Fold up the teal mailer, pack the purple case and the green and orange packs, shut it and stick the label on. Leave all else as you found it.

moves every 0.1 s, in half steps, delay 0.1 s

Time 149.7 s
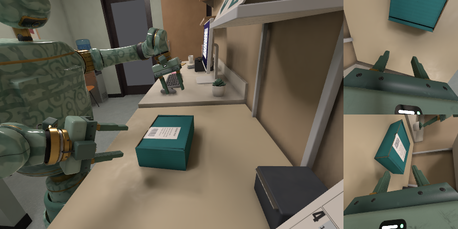C525 R463558341565541564529409529060e372517261 L499554425525597494406526521060e460514494

done
